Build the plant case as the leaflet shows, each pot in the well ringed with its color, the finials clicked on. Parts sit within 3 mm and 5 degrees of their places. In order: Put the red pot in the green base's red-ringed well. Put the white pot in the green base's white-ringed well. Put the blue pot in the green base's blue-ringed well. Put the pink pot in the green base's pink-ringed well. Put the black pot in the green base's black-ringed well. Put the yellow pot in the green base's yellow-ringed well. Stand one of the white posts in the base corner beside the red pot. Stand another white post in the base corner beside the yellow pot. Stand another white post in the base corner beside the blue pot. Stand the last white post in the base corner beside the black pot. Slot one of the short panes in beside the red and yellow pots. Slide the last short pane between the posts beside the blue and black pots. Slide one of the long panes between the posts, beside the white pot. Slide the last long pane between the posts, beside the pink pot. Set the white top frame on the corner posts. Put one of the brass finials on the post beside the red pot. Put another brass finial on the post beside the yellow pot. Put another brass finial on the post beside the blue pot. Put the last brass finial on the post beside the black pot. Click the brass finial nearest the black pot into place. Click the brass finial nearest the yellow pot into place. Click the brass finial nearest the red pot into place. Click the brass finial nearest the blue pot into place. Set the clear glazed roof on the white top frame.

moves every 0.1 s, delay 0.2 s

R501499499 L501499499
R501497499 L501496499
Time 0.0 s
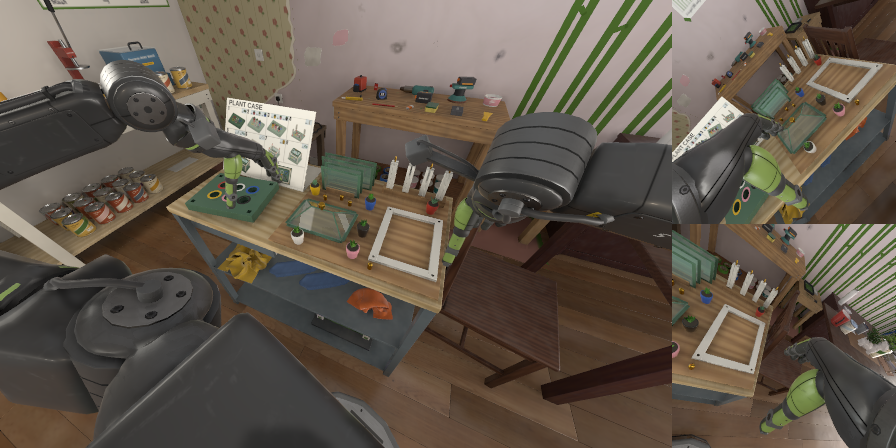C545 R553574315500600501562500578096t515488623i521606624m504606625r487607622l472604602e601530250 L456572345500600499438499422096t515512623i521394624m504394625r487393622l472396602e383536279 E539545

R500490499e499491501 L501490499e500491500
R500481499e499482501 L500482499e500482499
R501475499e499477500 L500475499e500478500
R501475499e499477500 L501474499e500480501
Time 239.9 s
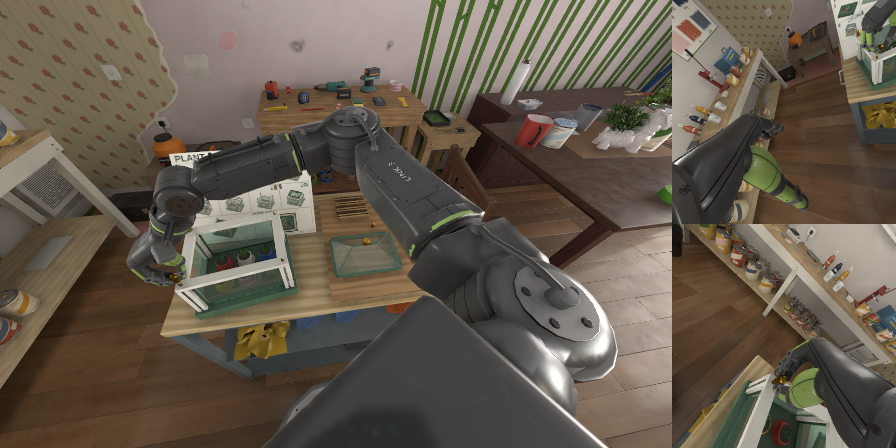C548 R412608309501600500404501472008t515536624i524558625m506558625r490542559l478540554e506547339 L377572213501600500563499422096t515512623i521394624m504394625r487393622l472396602e425535127 E461548

Rr500499501
hold
hold
hold
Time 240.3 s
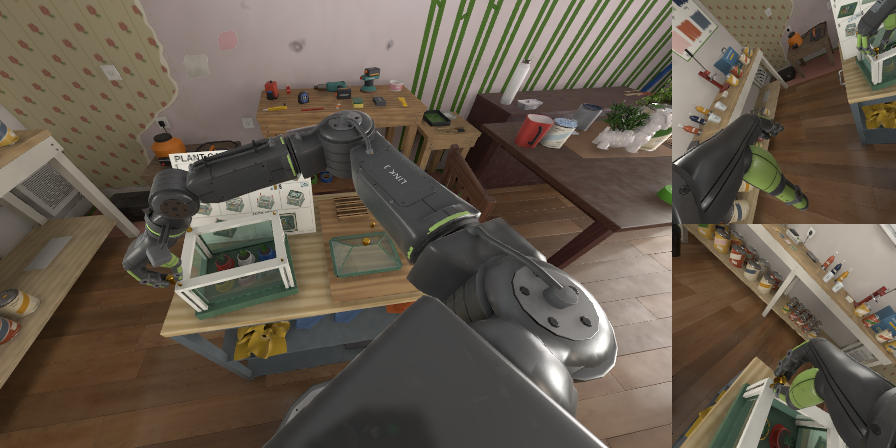C548 R410609309501600500404501472008t515535624i524558625m506558625r490541560l478540554e504548339 L377572213501600500563499422096t515512623i521394624m504394625r487393622l472396602e425535127 E461548

R502498500
R503498501
hold
hold
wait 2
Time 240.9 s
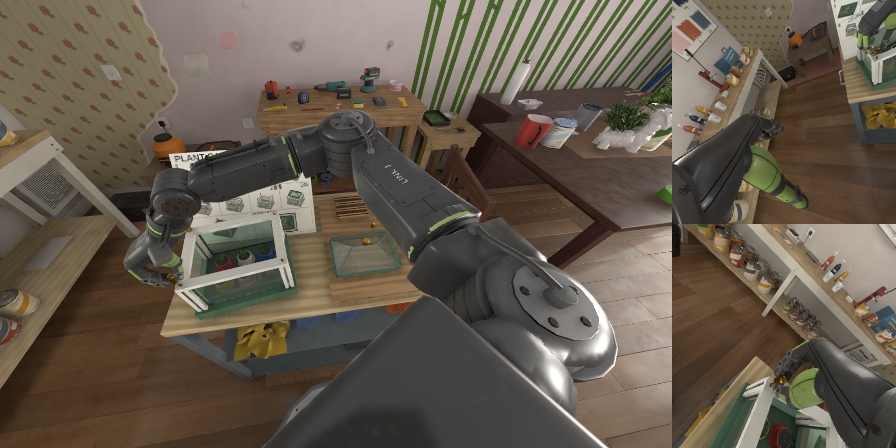C548 R410608309501600500404501472008t515535624i524558625m506558625r490541560l478540554e505548339 L376572213501600500563499422096t515512623i521394624m504394625r487393622l472396602e425535127 E461548

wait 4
R502501500501500501500
R502503500502500501500
R502503500
R502503500
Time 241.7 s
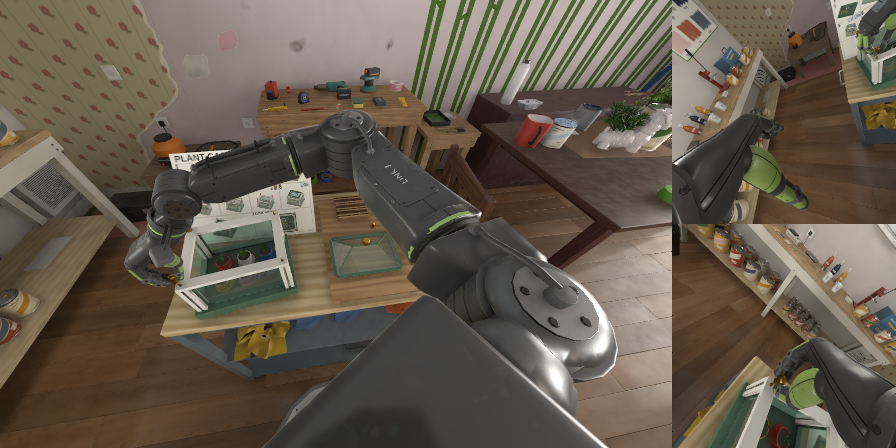C548 R410609309500600501404500472008t515535624i524558625m506558625r490541560l478540554e505548339 L376572213501600500563499422096t515512623i521394624m504394625r487393622l472396602e425535127 E461548

R502505500
R502507500
R501507500
R501505500
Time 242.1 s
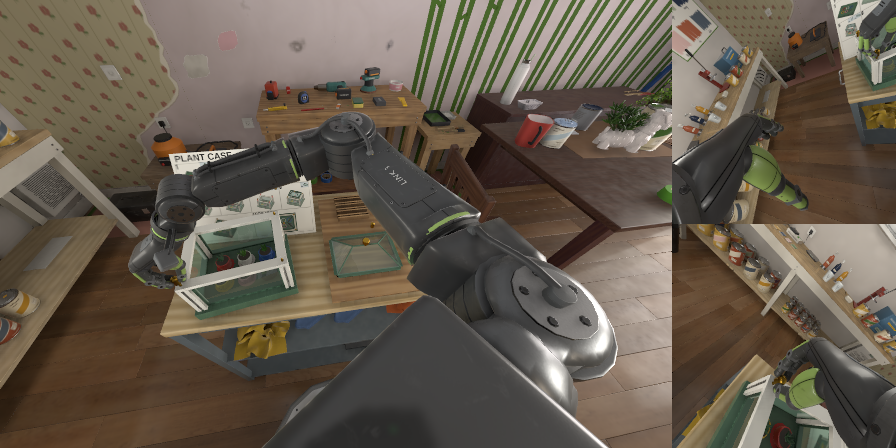C548 R410611309500600502404500472008t515535624i524558625m506558625r490541560l478540554e505549339 L376572213501600500563499422096t515512623i521394624m504394625r487393622l472396602e425535127 E461548

R501502500
hold
hold
Rt500502500i500499500m500499499
Rt500501500i500500501m500499500
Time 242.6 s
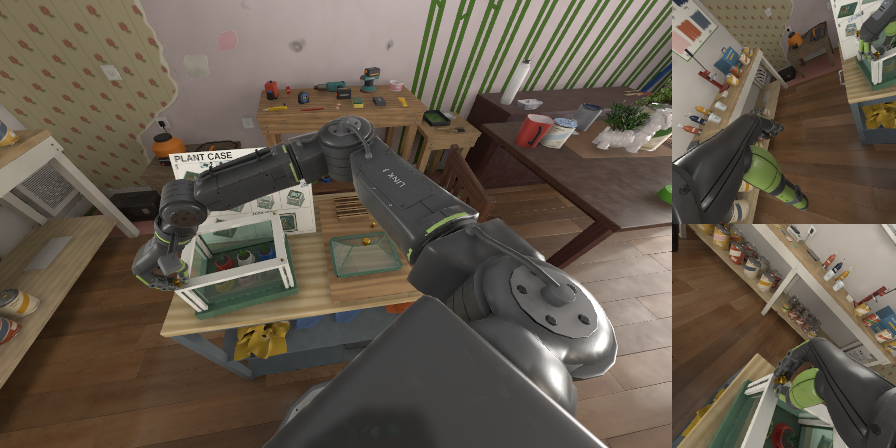C548 R410614309500600502404500472008t515535624i524558625m506558625r490541560l478540554e504551339 L376572213501600500563499422096t515512623i521394624m504394625r487393622l472396602e425535127 E461548

Rt500498500i500502500m500502500
Rt500496500i500505500m500505501
Rt500493500i500506500m500508500r500500502l500500501
Rt500495500i500505500m500506500r500499503l500500502
Rl500500503
Rr500499503
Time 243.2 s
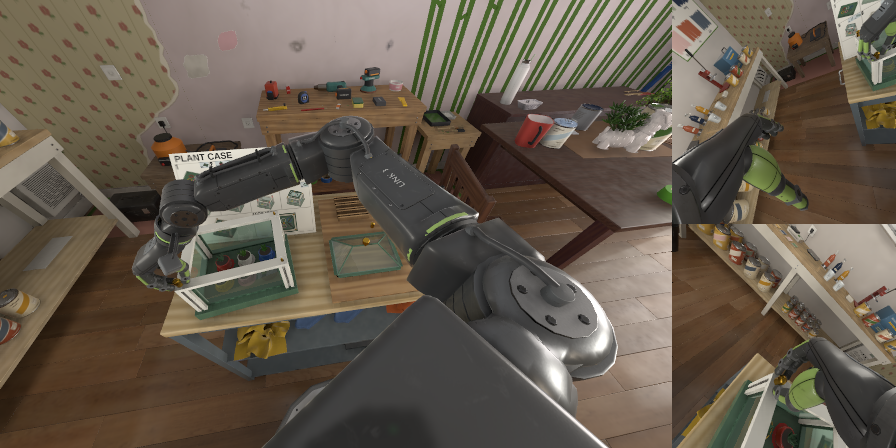C548 R410614309500600502404500472016t515531624i524562625m506563626r490541561l478540554e505551339 L376572213501600500563499422096t515512623i521394624m504394625r487393622l472396602e425535127 E461548

R502492500i500501500
R503480501r500500502l500500502e501488500
R513472506r500500502e511482504
R528472515m500499500l501499502
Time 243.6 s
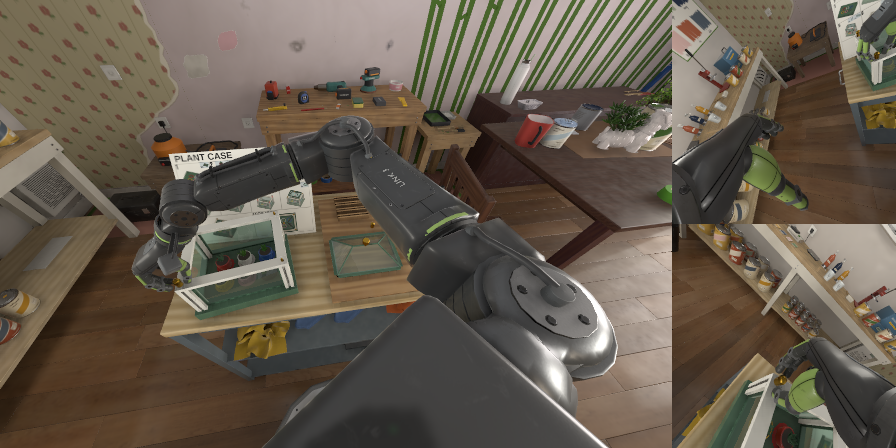C548 R410613309500600502404500472022t515529624i524565625m506566625r490540564l478540557e505550339 L376572213501600500563499422096t515512623i521394624m504394625r487393622l472396602e425535127 E461548

R540478521t500496500i500504500m500503500
R548489524
R551497523e549499510
R552503522e552501507
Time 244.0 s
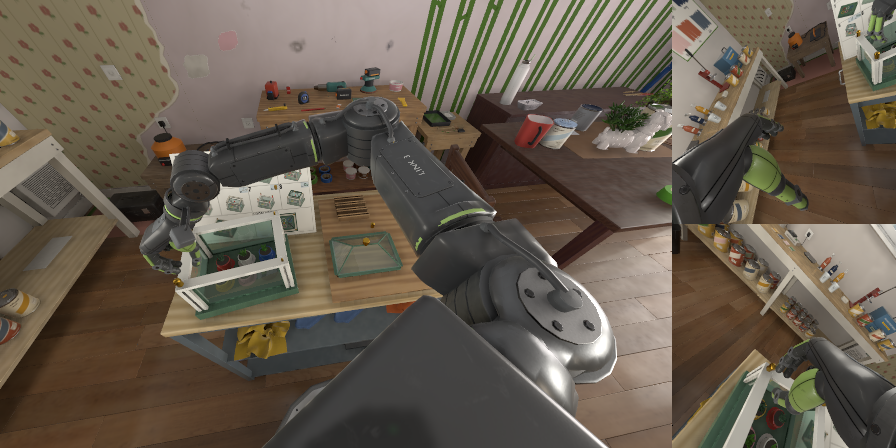C548 R421602315500600502404500472023t515528624i524566625m506566625r490540566l479539559e517544343 L377572213501600500563499422096t515512623i521394624m504394625r487393622l472396602e425535127 E461548

R552506520e553506504
R552508519e553508500
R551510519e552509496
R552511519499500499500e551510492
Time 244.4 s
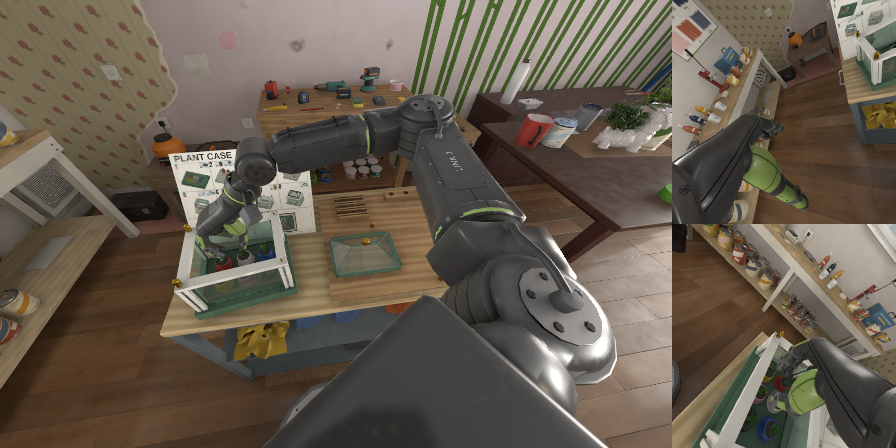C548 R442603325499600502404500472029t514525624i524569625m506569625r490540566l479539559e539546347 L376572213501600500563499422096t515512623i521394624m504394625r487393622l472396602e425535127 E461548

R551511520e548510489
R551513520e548510485
R550513521e546507482
R549514521
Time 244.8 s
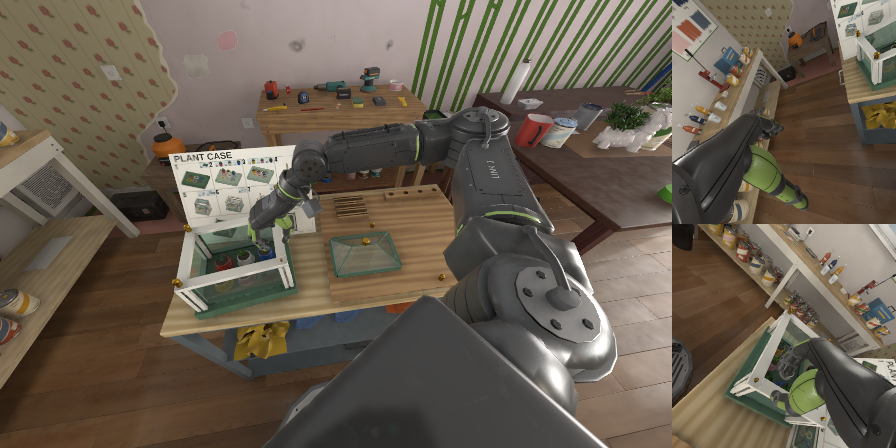C548 R464608334500600502404500472029t514525624i524569625m506569625r490540566l479539559e562550344 L376572213501600500563499422096t515512623i521394624m504394625r487393622l472396602e425535127 E461548

R547514523
R547516524
R546516526
R544516528
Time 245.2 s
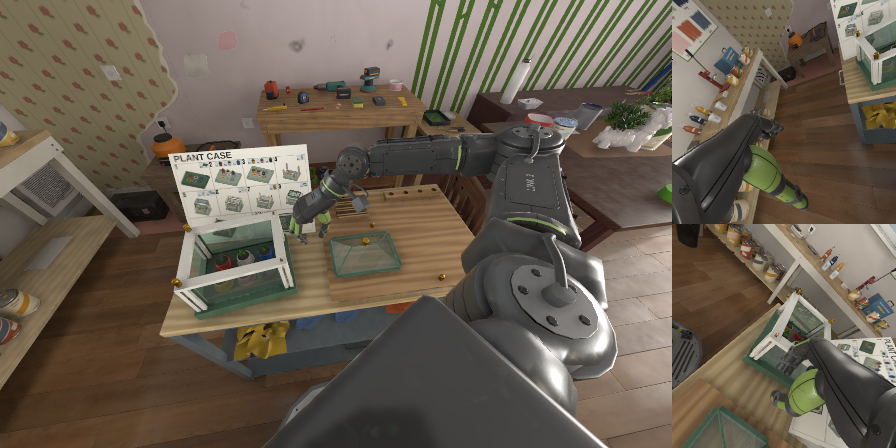C548 R486614343500600501404500472029t514525624i524569625m506569625r490540566l479539559e580553335 L376571213501600500563499422096t515512623i521394624m504394625r487393622l472396602e424535127 E461548

R543518530500500499500
R541518532
R538519535
R536519537
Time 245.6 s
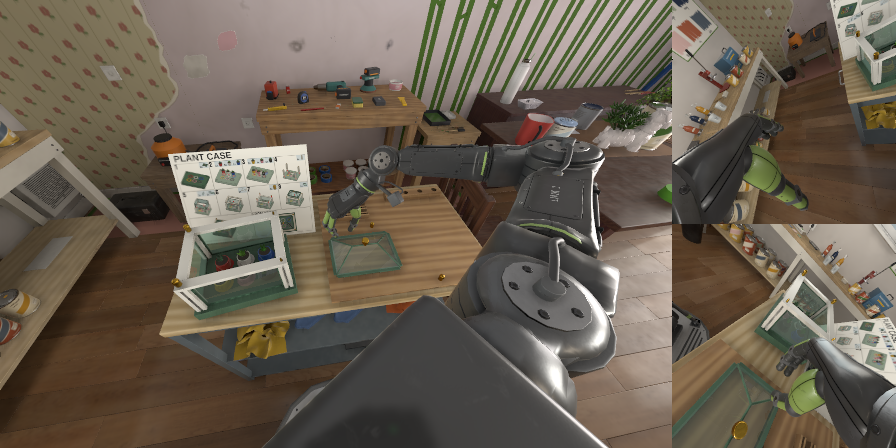C548 R506621356500600501404500473029t514525624i524569625m506569625r490540566l479539559e590555328 L376571213501600500563499422096t515512623i521394624m504394625r487393622l472396602e424535127 E461548

R533519538
R529520539e486503512
R524519536e482503514
R519516531
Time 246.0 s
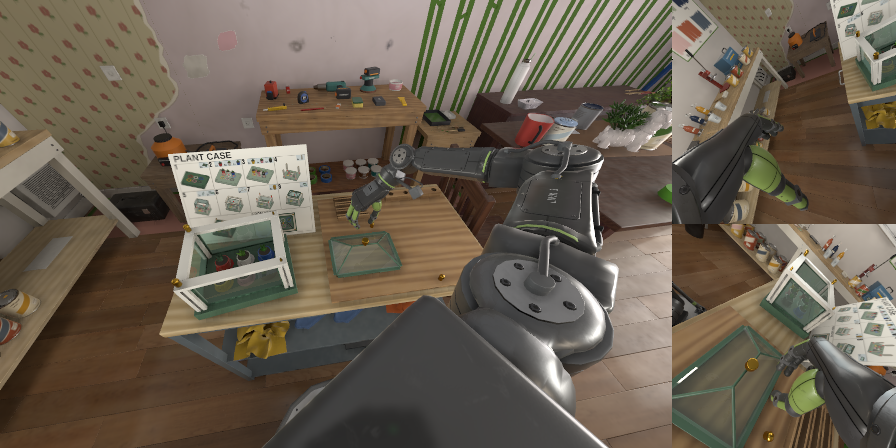C548 R522630371500600501404500473029t514525624i524569625m506569625r490540566l479539559e590556328 L376571213501600500563499422096t515512623i521394624m504394625r487393622l472396602e424535127 E461548

R513513523
R508508516
R505504509
R502501503
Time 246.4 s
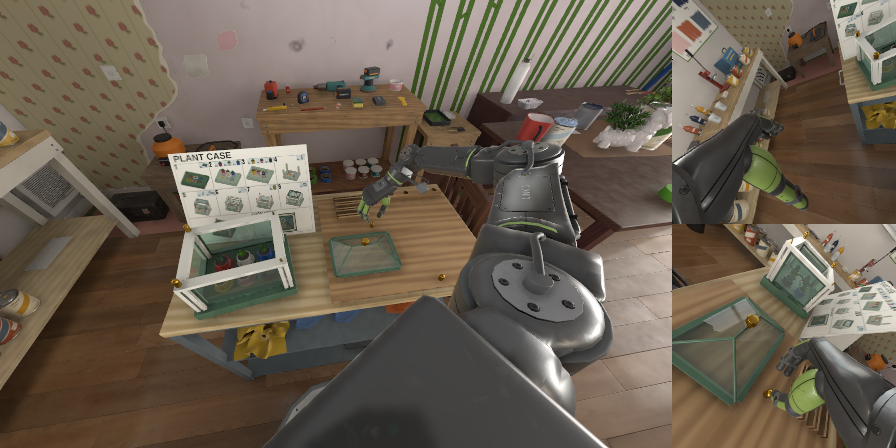C548 R530638385500600501404500472029t514525624i524569625m506569625r490540566l479539559e582559334 L376571213501600500563499422096t515512623i521394624m504394625r487393622l472396602e424535127 E461548

hold
hold
hold
hold
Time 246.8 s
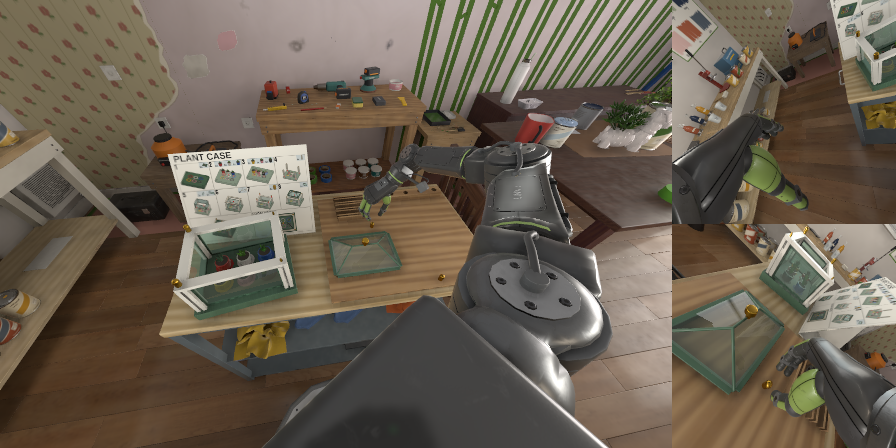C548 R531639387500600501404501472029t514525624i524569625m506569625r490540566l479539559e580560335 L376571213501600500563499422096t515512623i521394624m504394625r487393622l472396602e424535127 E461548

hold
R499500499
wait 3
R500512500499500500500
R500524499
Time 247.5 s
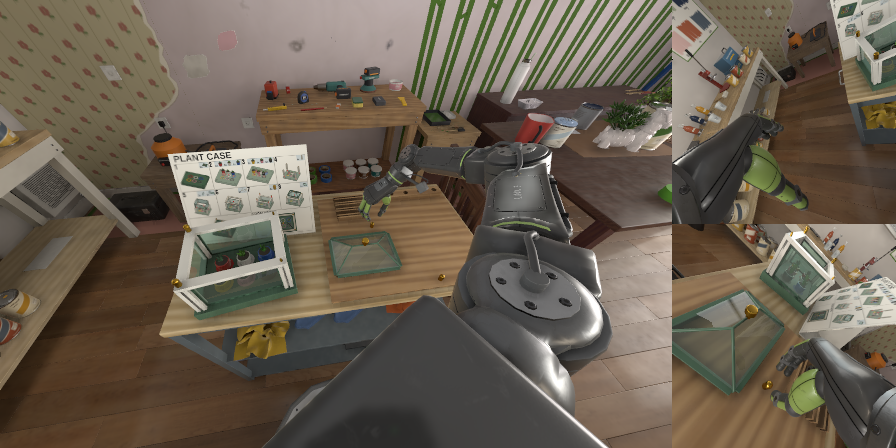C548 R531639387501600501404501472029t514525624i524569625m506569625r490540566l479539559e580560335 L376571213501600500563499422096t515512623i521394624m504394625r487393622l472396602e424535127 E461548

R500526499
R500520500
R500511500
hold
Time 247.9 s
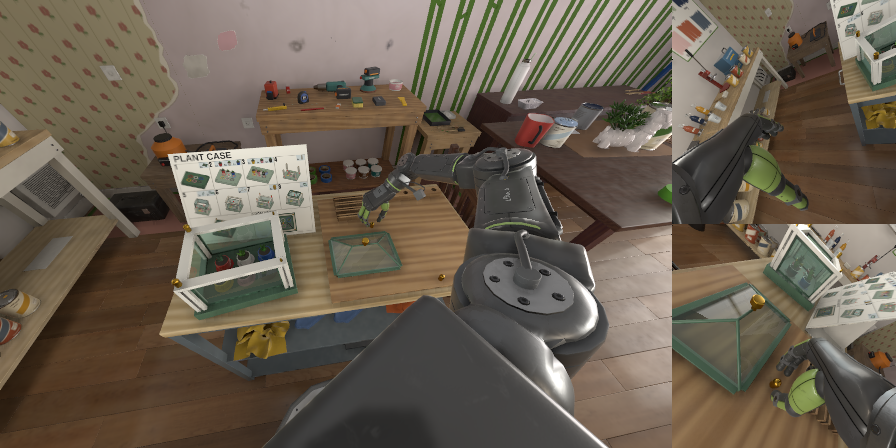C548 R531647387501600500404501472029t514525624i524569625m506569625r490540566l479539559e577564336 L376571213501600500563499422096t515512623i521394624m504394625r487393622l472396602e424535127 E461548

hold
Rt501507500i500494500m500494500
Rt501504500i500496500m500498500
Rt501507499i499497499m500497499r500501498l500500499
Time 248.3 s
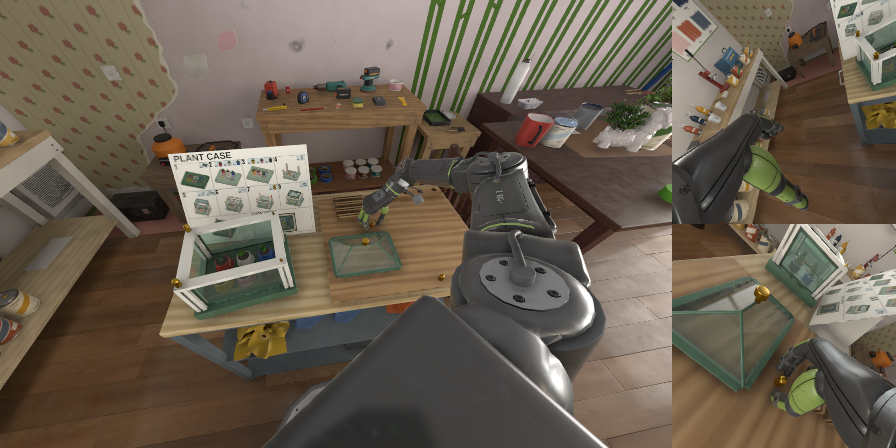C548 R531650387501600500404501472029t514525624i524569625m506569625r490540566l479539559e575565337 L376571213501600500563499422096t515512623i521394624m504394625r487393622l472396602e424535127 E461548

Rt500504500i500494500m500494500r500501500l500500501
Ri500495500m500495500l500500501
Rm500496500r500500501l500500501
Rt500503500i500495500m500495500
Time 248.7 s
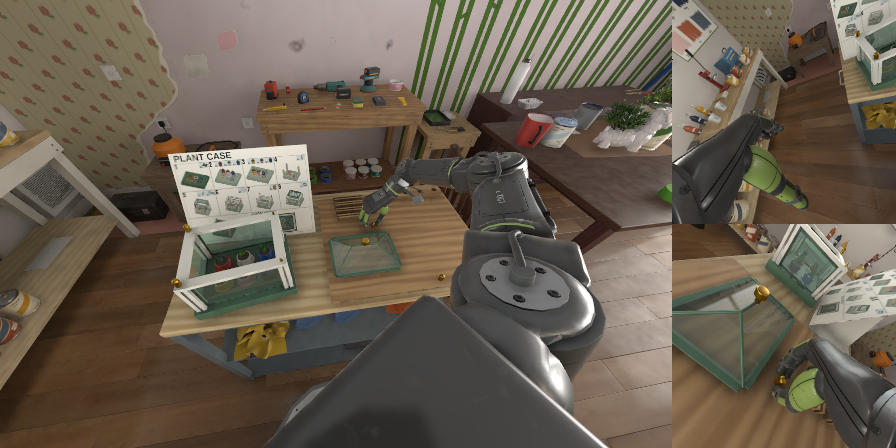C548 R531650387501600500404501472016t515532624i524563625m506563625r490541566l479539560e575565337 L376571213501600500563499422096t515512623i521394624m504394625r487393622l472396602e424535127 E461548

Rt500504500m500496500
Rt500501500i500499500m500499500
Rt500505499i499498499m500498499r500500498l500500498
Rt500505498r500500497l501500497
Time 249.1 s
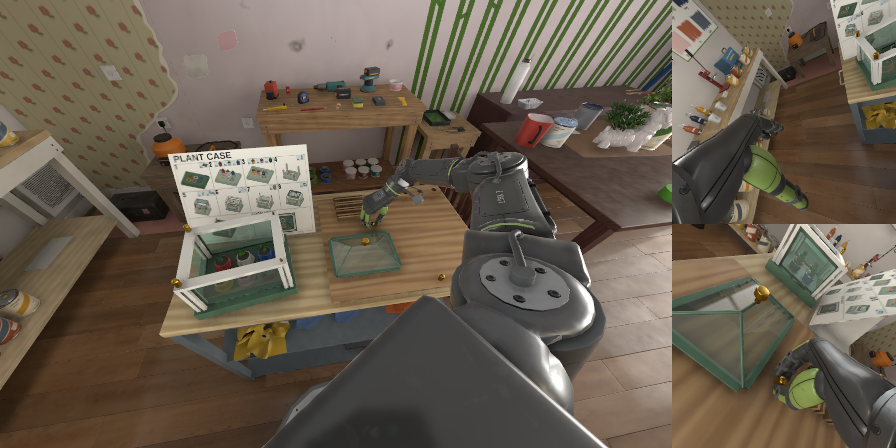C548 R531650387501600500404501472009t515534625i524558626m506558626r490541566l479539560e575565337 L376571213501600500563499422096t515512623i521394624m504394625r487393622l472396602e424535127 E461548

Rt500506498i499497499m500497499
Rr500500497l501500497
Rr500500497
Rl500500498
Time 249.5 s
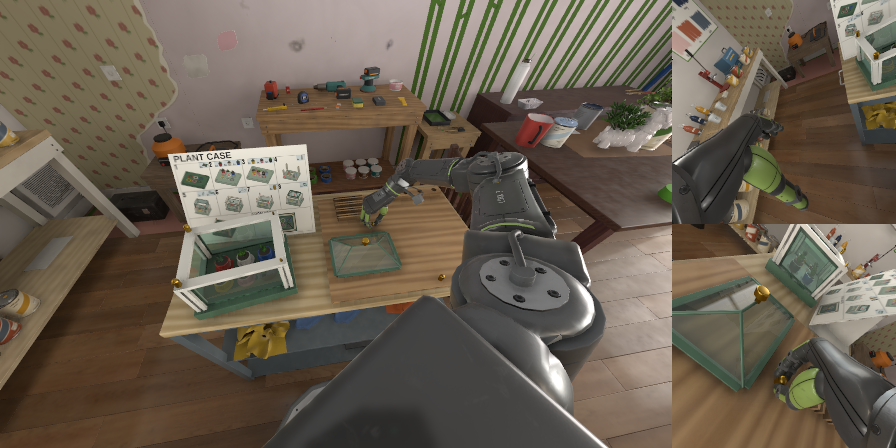C548 R531650387501600500404501472007t515536624i524558625m506558625r490540563l479539557e575565337 L376571213501600500563499422096t515512623i521394624m504394625r487393622l472396602e424535127 E461548

R499497499r500501498l500501498
R496485497
R492472493500501500500
R482465486500502500500r499501499
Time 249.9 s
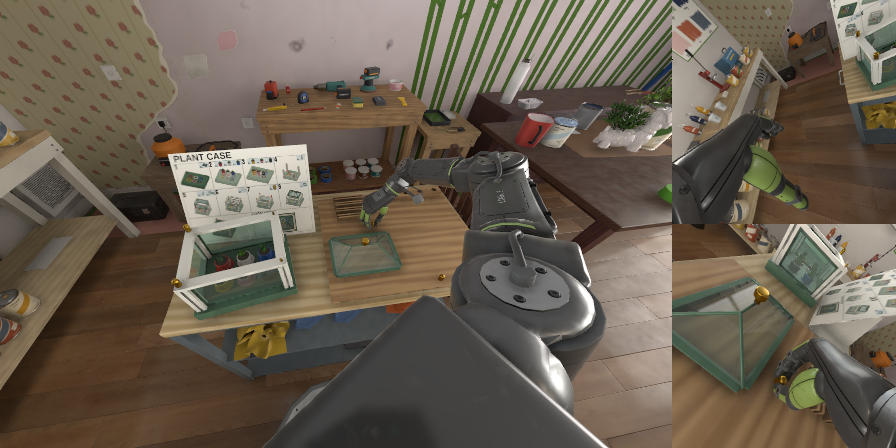C548 R531649387501600500404501472007t515536624i524558625m506558625r491541561l479540555e576565337 L376571213501600500563499422096t515512623i521394624m504394625r487393622l472396602e424535127 E461548

R471463479500503500500
R464464476500504500500e513485493
R461467477500504500500e507488496
R458470478500504500500e501491500
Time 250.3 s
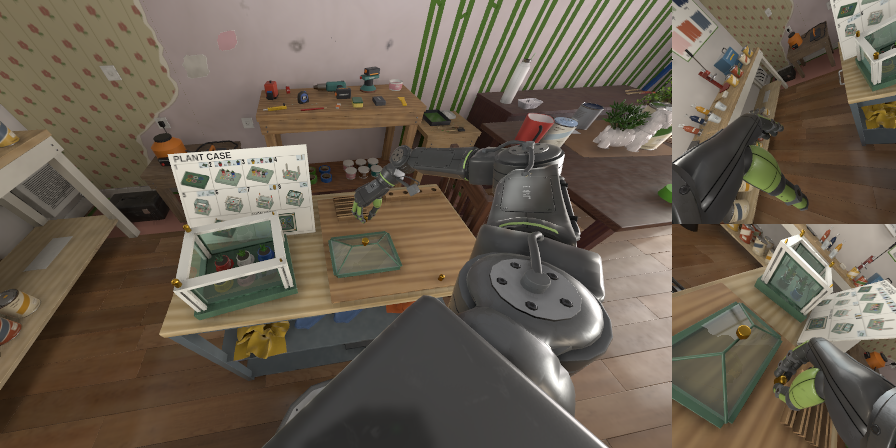C548 R522635380501600500403501476007t515536624i524558625m506558625r490542560l479540554e582559333 L376571213501600500563499422096t515512623i521394624m504394625r487393622l472396602e424535127 E461548

R456473480499504500500e495493504
R455475482499505501500e489494508
R453476484499505501500e484494511
R451477487500505500500e476493514
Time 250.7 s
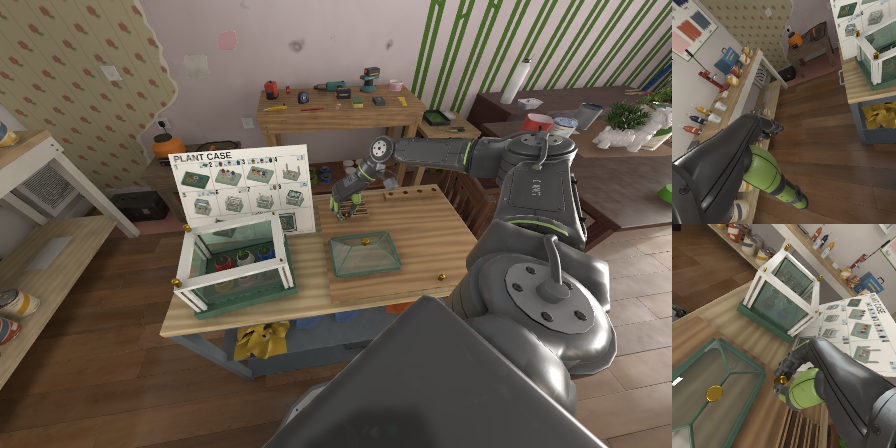C548 R503622371501600500402501482007t515536624i524558625m506558625r490542560l479540554e583554333 L376571213501600500563499422096t515512623i521394624m504394625r487393622l472396602e424535127 E461548

R450479490500505500500e470491516
R449482493500504501500e466489516
R449485496500504501500e461491516
R451488499500505500500
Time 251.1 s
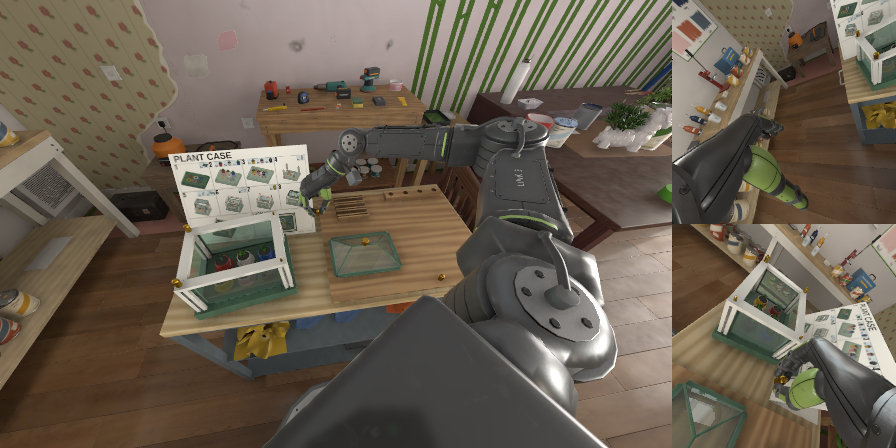C548 R482613366501600500401501489007t515536624i524558625m506558625r490542560l479540554e574551339 L376571213501600500563499422096t515512623i521394624m504394625r487393622l472396602e425535127 E461548

R454491501500505500500
R462494503500504500500
R471497503500503501500m500496498r500500499l500500499
R480499503501502501500
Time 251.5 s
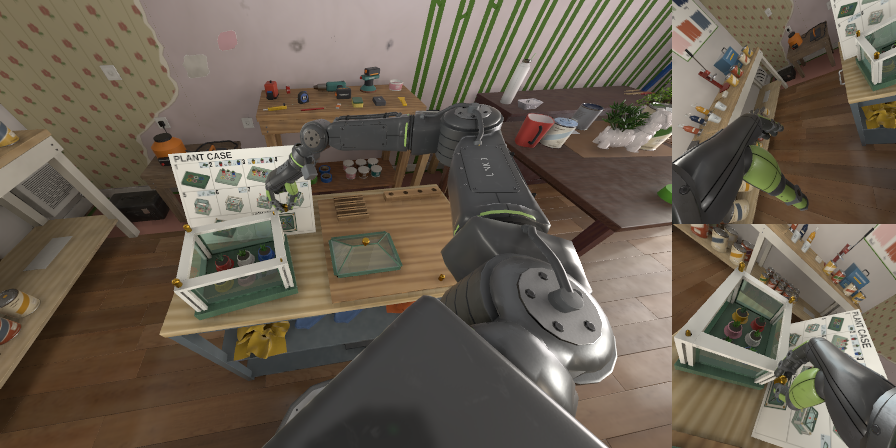C548 R460608365501600500400501496007t515536624i524558625m506558625r490542560l479540554e557548345 L376571213501600500563499422096t515512623i521394624m504394625r487393622l472396602e425535127 E461548

R488500502
R495499501
hold
Rt500503500i500498500m499498499l500500501
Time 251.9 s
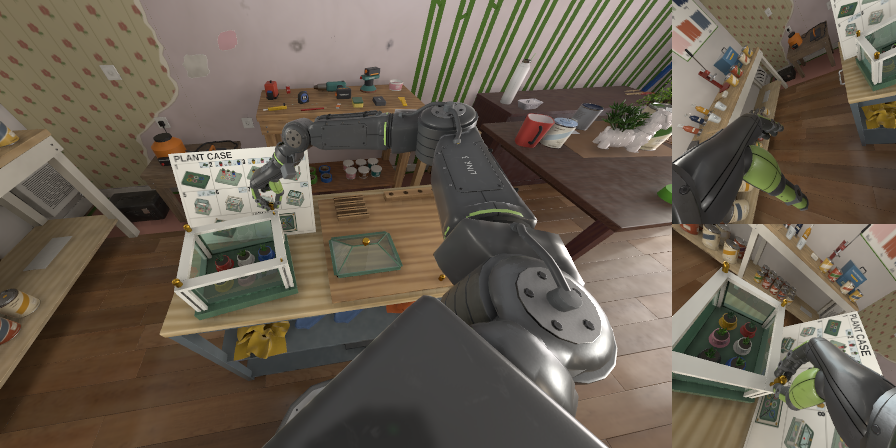C548 R452608367501600500400501498007t515535624i524557625m507558625r490542559l478540553e547548346 L376571213501600500563499422096t515512623i521394624m504394625r487393622l472396602e425535127 E461548

Rr500500501
hold
R501499499r500500501l501500501
R501501499
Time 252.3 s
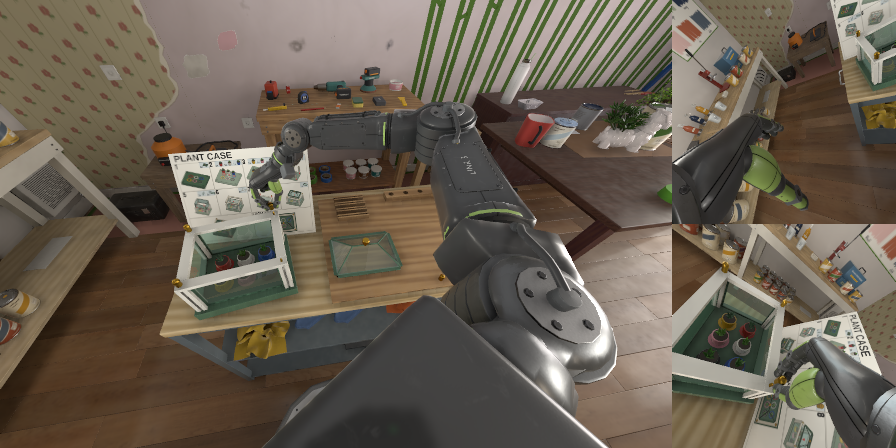C548 R452608367500600500400500498008t515535625i524557626m506558625r490542559l478540554e547548346 L376571213501600500563499422096t515512623i521394624m504394625r487393622l472396602e425535127 E461548

R502503499501500500500
R503504499
R503503499
R502504500
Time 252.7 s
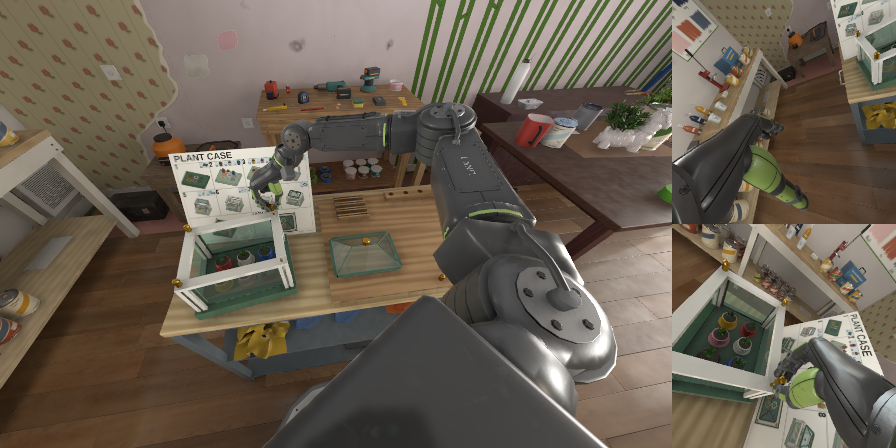C548 R452609367500600501400500498007t515535625i524557626m506558625r490542560l479540555e547548346 L376571213501600500563499422096t515512623i521394624m504394625r487393622l472396602e425535127 E461548

R501505500
R501506499
R501507499
R501505500
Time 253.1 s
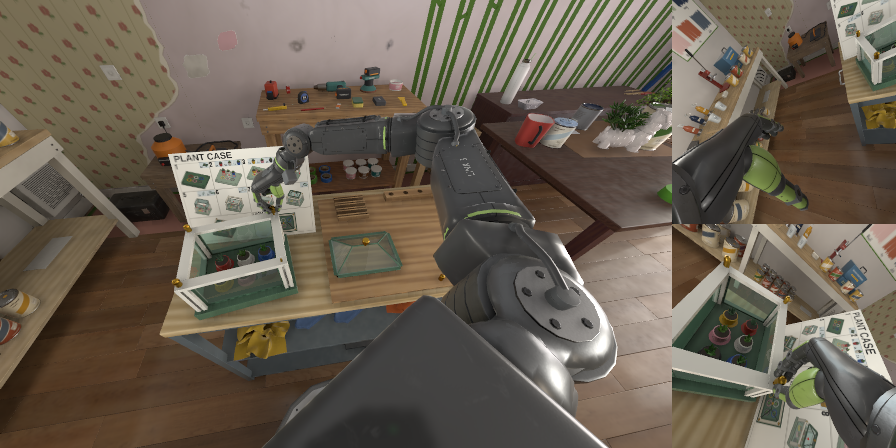C548 R453612367500600501400500498007t515535625i524557626m506558625r490542560l479540555e547549346 L376571213501600500563499422096t515512623i521394624m504394625r487393622l472396602e425535127 E461548

hold
R501500499
hold
hold
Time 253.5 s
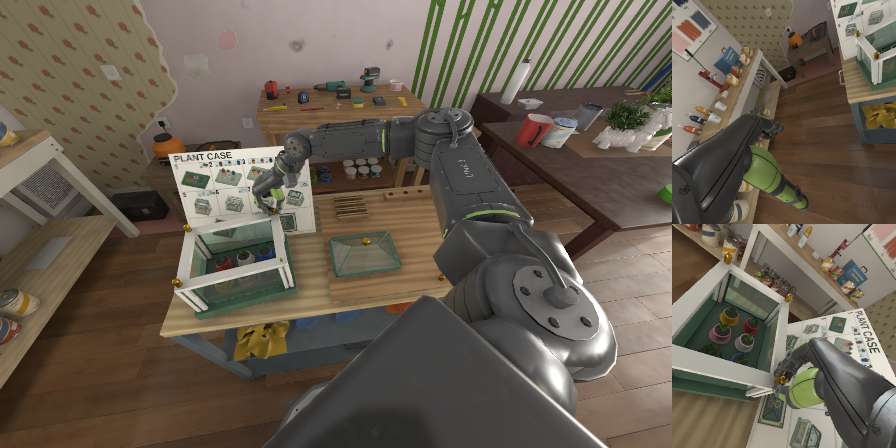C548 R452614367500600501400500498007t515535625i524557626m506557625r490542560l479540555e547550347 L376571213501600500563499422096t515512623i521394624m504394625r487393622l472396602e425535127 E461548

Rt500502499i500499499m500499500
Rt500499500i500501500m500500501
Rt500498500i500503500m500502500
Rt500496500i500505500m500505499
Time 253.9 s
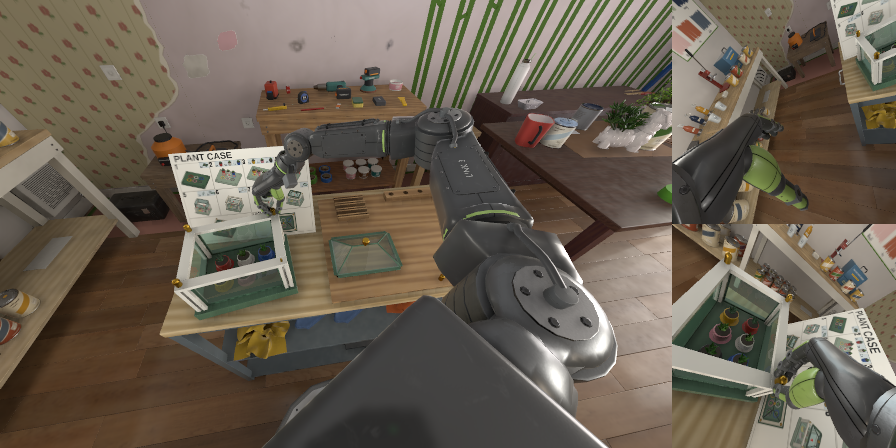C548 R452614367500600501400500498007t515535624i524557625m506557625r490542560l479540555e547550346 L376571213501600500563499422096t515512623i521394624m504394625r487393622l472396602e425535127 E461548

Rt500493500i500508500m500508500r500500502l500500501
Rt500495500m500506500l500499502
Ri500504500l500498503
Rr500500502
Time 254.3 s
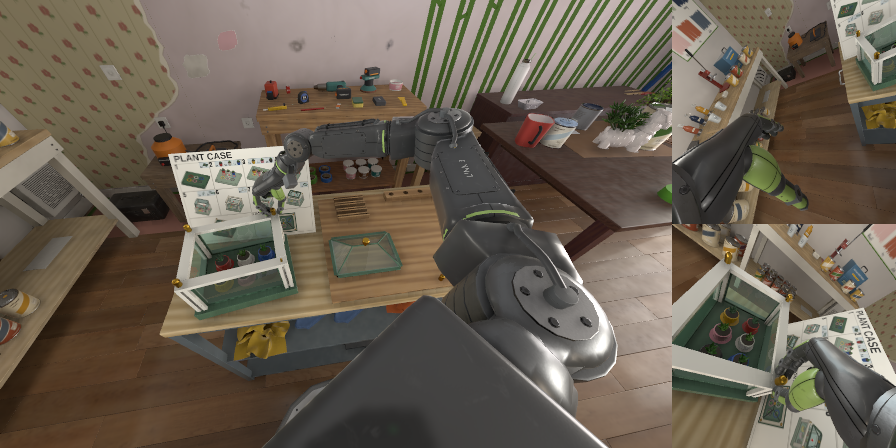C548 R453614366500600501400501498019t515530625i524563625m506563625r490542561l479540555e547550346 L376571213501600500563499422096t515512623i521394624m504394625r487393622l472396602e425535127 E461548

R502492500m501500501r500500502l500500502e500494500
R502480500r500500502l501500502e502487499
R512473500r500500502e514487497
R530474499500499500500
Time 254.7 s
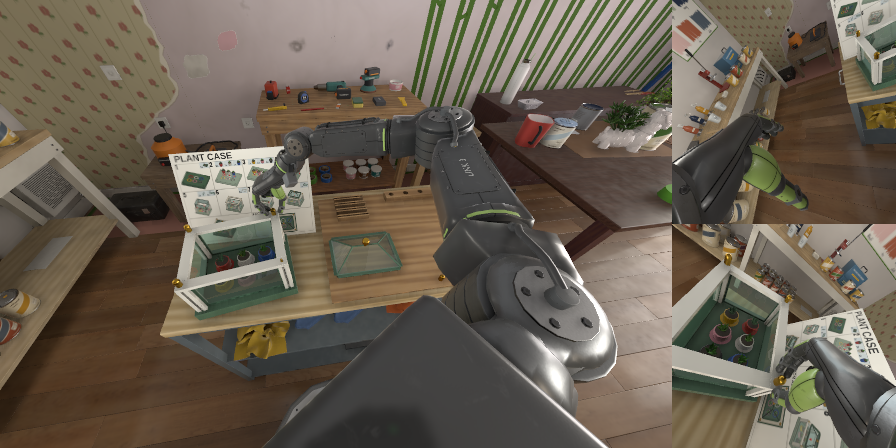C548 R453612367500600501400500498022t515528625i524566625m506565625r490541563l478539558e547550346 L376572213501600500563499422096t515512623i521394624m504394625r487393622l472396602e425535127 E461548

R545480499500497500500t500496500i500504500m500504500r500499501
R553493498500497500500r500499501
R555503497499497500500
R554508496499497500500
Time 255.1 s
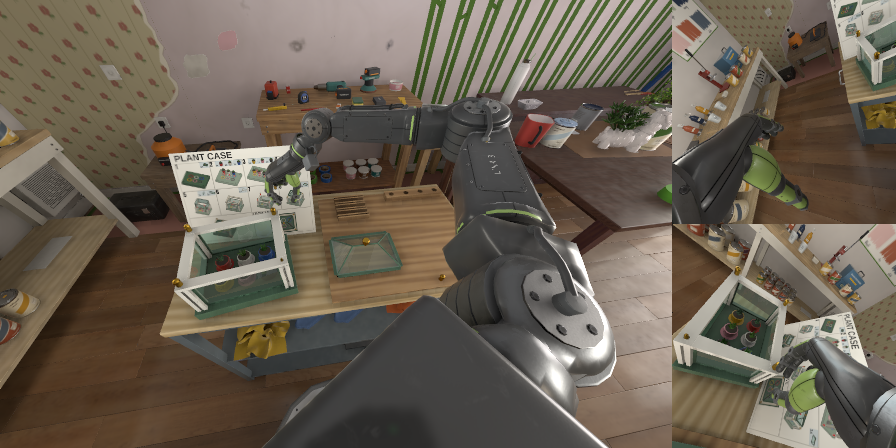C548 R467602366500600502400500496026t515527625i524567625m507567626r490541565l479538559e558545344 L376571213501600500563499422096t515512623i521394624m504394625r487393622l472396602e425535127 E461548

R552511494499497500500
R552513492499497499500
R552514491500496499500
R551514491500497500500
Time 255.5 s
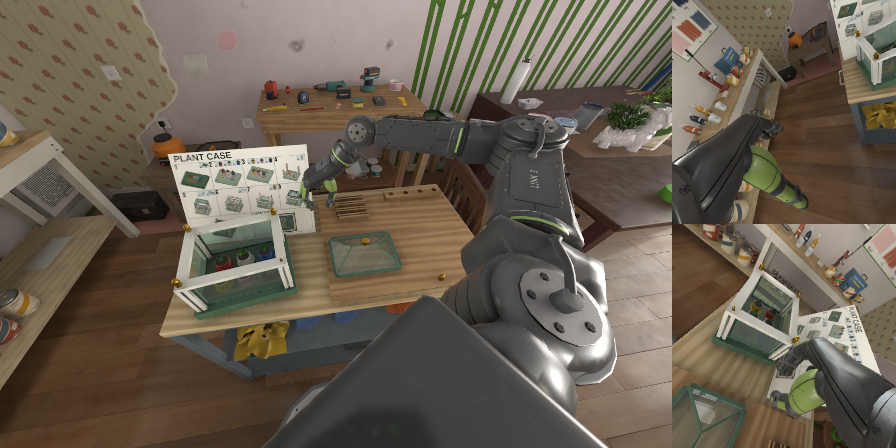C548 R490607364500600501400500491030t515524625i524570625m507569626r490540566l479538559e578550336 L376571213501600500563499422096t515512623i521394624m504394625r487393622l472396602e424535127 E461548

R550515490499497500500
R550517488499497499500
R549517487500497499500
R548518486500497500500
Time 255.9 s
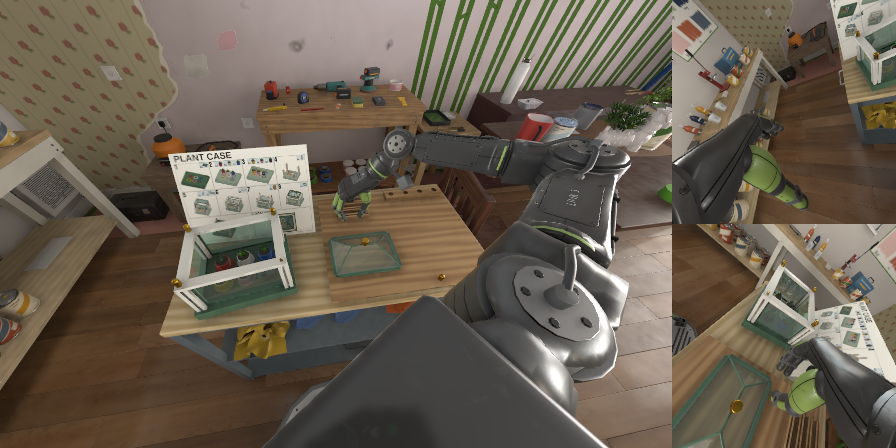C548 R512613360500600501401500486030t515524625i524570625m507569626r490540566l479538559e594553325 L376571213501600500563499422096t515512623i521394624m504394625r487393622l472396602e424535127 E461548

R547518485499497500500e522505467
R548518484499497499500e520506467
R547518483500497499500e518505467
R546518482500497500500e515503469
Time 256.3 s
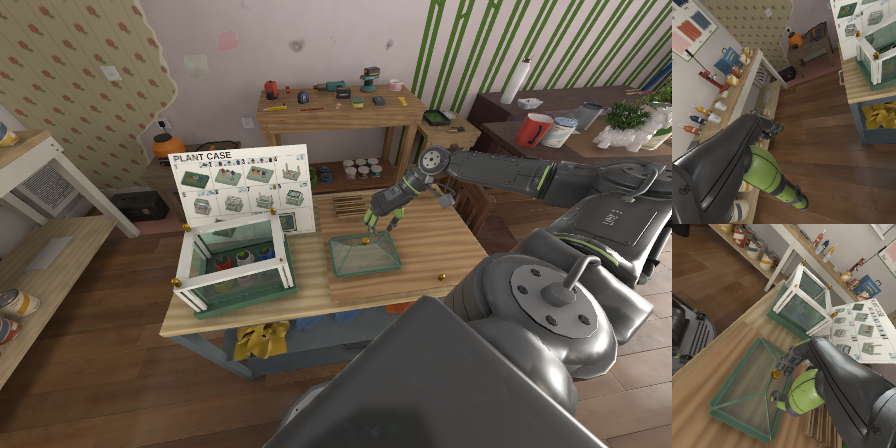C548 R534621354500600500402500482030t515524625i524570625m507569626r490540566l479538559e605555311 L376571213501600500563499422096t515512623i521394624m504394625r487393622l472396602e424535127 E461548

R546519481499497500500e513504469
R545519480499497499500
R543518480500497499500
R541517479500497499500
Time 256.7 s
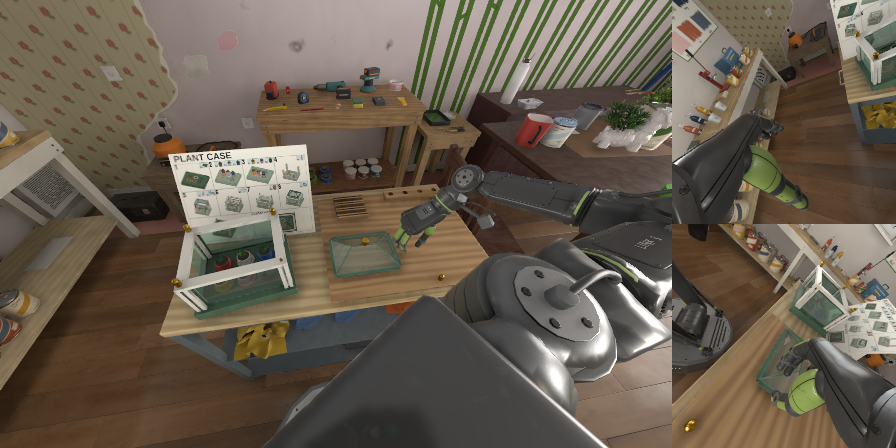C548 R555630346500600500403500478030t515524625i524570625m507569626r490540566l479538559e612557296 L376571213501600500563499422096t515512623i521394624m504394625r487393622l472396602e424535127 E461548

R536514481500497500500
R530511484
R521507488499499499500
R514504492499499499500
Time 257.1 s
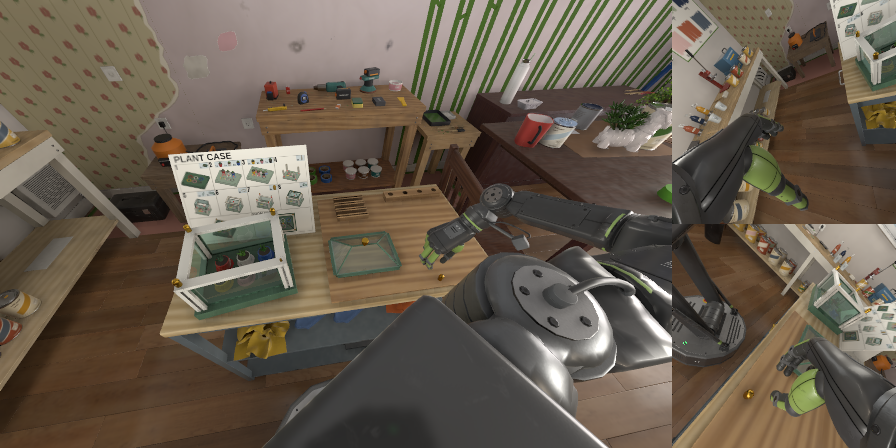C548 R572637337500600501404500473030t515524625i524570625m507569626r490540566l479538559e616558285 L376571213501600500563500422096t515512623i521394624m504394625r487393622l472396602e424535127 E461548

R508502496
hold
hold
hold
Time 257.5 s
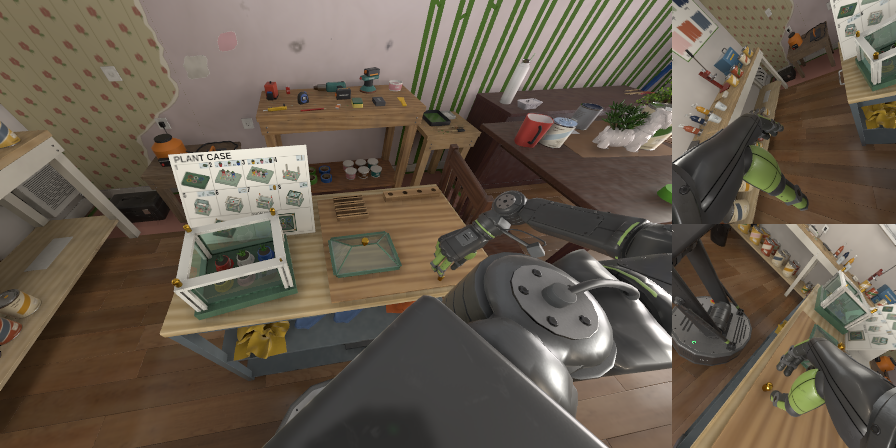C548 R578639334501600500404501472030t515524625i524570625m507569626r490540566l479538559e616558281 L376571213501600500563500422096t515512623i521394624m504394625r487393622l472396602e424535127 E461548

hold
hold
R498500501
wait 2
R499499501
hold
R499501501
R501512501
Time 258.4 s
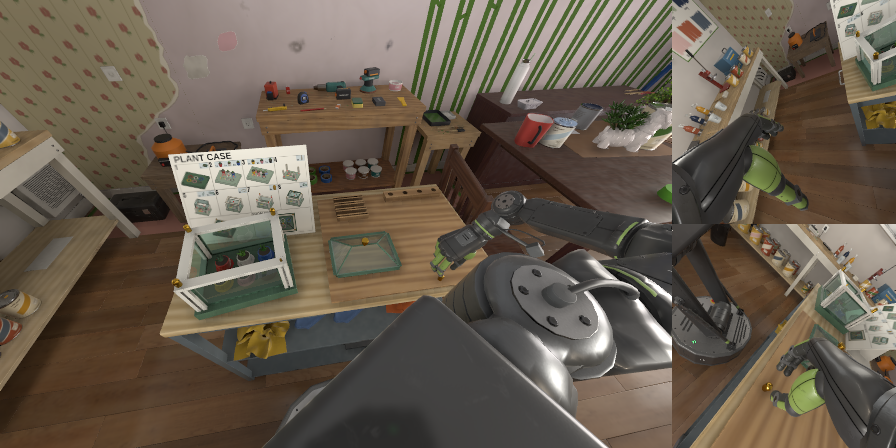C548 R578639334501600500404501472030t515524625i524570625m507569626r490540566l479538559e616558281 L376571213501600500563500422096t515512623i521394624m504394625r487393622l472396602e424535127 E461548

R502524501
R501526501501499500500
R500521501
R500511500
